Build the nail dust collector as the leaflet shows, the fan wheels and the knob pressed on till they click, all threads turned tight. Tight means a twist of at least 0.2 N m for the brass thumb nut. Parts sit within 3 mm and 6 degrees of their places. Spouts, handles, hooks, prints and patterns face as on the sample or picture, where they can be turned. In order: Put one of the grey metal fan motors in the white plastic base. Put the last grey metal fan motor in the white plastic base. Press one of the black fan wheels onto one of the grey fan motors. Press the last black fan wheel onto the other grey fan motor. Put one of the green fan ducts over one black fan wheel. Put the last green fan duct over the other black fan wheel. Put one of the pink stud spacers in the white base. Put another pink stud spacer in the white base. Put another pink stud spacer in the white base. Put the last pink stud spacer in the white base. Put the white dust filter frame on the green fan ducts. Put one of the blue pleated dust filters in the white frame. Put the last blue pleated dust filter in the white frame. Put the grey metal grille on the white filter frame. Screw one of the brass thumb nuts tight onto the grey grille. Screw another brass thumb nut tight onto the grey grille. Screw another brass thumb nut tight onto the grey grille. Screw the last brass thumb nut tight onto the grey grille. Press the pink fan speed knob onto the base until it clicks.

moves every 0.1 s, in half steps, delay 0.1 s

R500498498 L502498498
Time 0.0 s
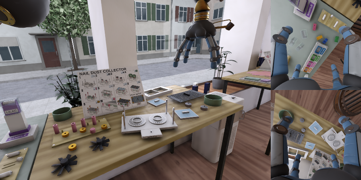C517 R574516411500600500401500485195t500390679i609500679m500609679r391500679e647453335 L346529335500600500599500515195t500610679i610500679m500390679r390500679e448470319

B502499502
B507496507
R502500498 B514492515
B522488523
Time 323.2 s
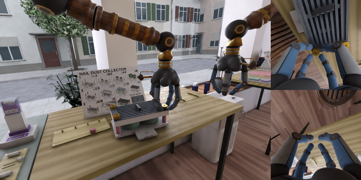C517 R612554407500600500424500565030t500475678i525500679m500525678r475500679e694431370 L532563394500600500426500568040t500530679i529500679m500470679r470500679e438454365

L501498498502492501500t500495500i495500500m500505500r505500500
Lt500495500i495500500m500505500r505500500
L500500496t500495500i495500500m500505500r505500500
Lt500495500i500501500m500506500r506500500
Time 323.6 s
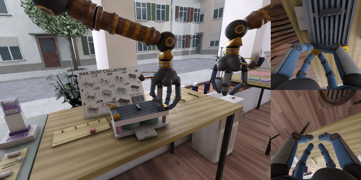C517 R612554407500600500424500565030t500475678i525500679m500525678r475500679e694431370 L532563394500600501417499555029t500524679i525500679m500476679r476500679e439454365

Lt500500499i501500500m500501500r506500500
L499500497t500497498i495500498m500504498r504500498
Lt500492496i488500495m500511494r509500494
Lt500488494i483500492m500517491r515500491
Lt500489495i485500493m500515492r514500492
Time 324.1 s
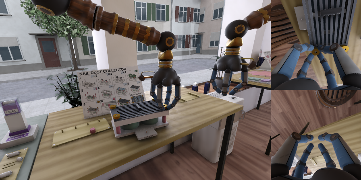C517 R612554407500600500424500565030t500475678i525500679m500525678r475500679e694431370 L532563394500600501417500556024t500522679i523500679m500478679r479500679e439454365

Li485500492m500516491r515501491
Lt500489494i484500492m500517491r516501491
hold
Lr515501492
L499498497500512500500t500484491i477500487m499524486r522501487
L499498497500536500500t500481489i474500484m499527483r525501484
L499498497500552500500i474500484m500527483r526500484
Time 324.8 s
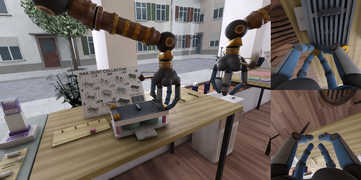C517 R612554407500600500424500565030t500475678i525500679m500525678r475500679e694431370 L532563394500600500419499559022t500521678i522500679m499479679r480500678e439454366

L499498497500556500500i474502485m502527484
L501498498500558500500i475505486m505526484r526496484e507478508
L501496498500558500500
L501496498500558500500i477510486m510525484r526491483
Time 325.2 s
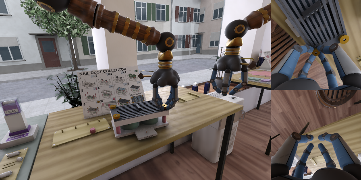C517 R612554407500600500424500565030t500475678i525500679m500525678r475500679e694431370 L532563393500600500449500586020t500520678i519494678m493481678r480505678e440451367

L502496496500558500500i478514486m513525484r526489483
L500496496500546500500i477518485m515525484r524487484e504484504
Li476521485m516524485r522484486
L497496496500506500500t499482490i475524484m517523485r521482487
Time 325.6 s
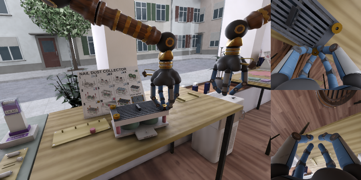C517 R612554407500600500424500565030t500475678i525500679m500525678r475500679e694431370 L532563394500600500484500599018t500519678i520490678m491482677r484508676e441448368

L499498497500500500500t499482490i474524483m518523485r520480487
Lt499482490r520478487
L497498496t499483490m519523485
hold
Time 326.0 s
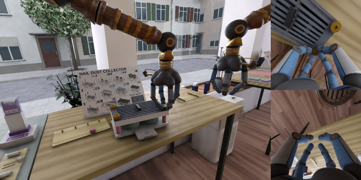C517 R612554407500600500424500565030t500475678i525500679m500525678r475500679e694431370 L532563394499600500487500599017t500519678i520489678m492483677r484508676e442447368

Lt499482490m520523485
Lt499483490i474522483m518523485r520482487
Lt499492496i486511494m507512494r510493495
Lt500501500i499500500m499500500r500501500
Li501500500m500499500r499500500
Lt500502500i502501500m501498500r498499500
Li503501500m502498500r498498500
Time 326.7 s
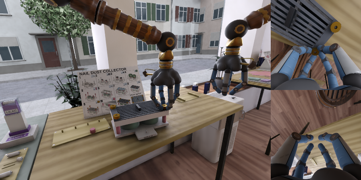C517 R612554407500600500424500565030t500475678i525500679m500525678r475500679e694431370 L532563394500600500487500599020t500521678i521488678m491481678r483509677e442447368

Lt500503500i503501500m502497500r497498500
Lt500504500i504501500m502497500r497498500
Li504501500m501497499r497498499
Lm500499499
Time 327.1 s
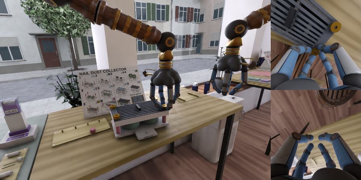C517 R612554407500600500424500565030t500475678i525500679m500525678r475500679e694431370 L532563394500600500488500599026t500524678i524489678m492478678r479508677e442447368

Lt500502500i501500500r500500499
Lr501501500
Lt500500499i499500500
Lt500499499
Lt500499500i498511500m508499501r498493501
Lt500496499i493511497m508505498r504493499
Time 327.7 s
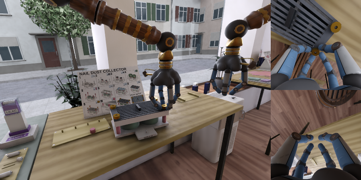C517 R612554407500600500424500565030t500475678i525500679m500525678r475500679e694431370 L532563394500600500488500599029t500526677i526489678m492477677r479507676e442447368

L499492497t500492497i487508494m506511495r510494495
L497482496t500503501i503503501m502495502r494498502
L484468496501496498500t500512502i512501502m501486503r485499503
L463458493501492498500t500519503i519501503m501479503r478499503
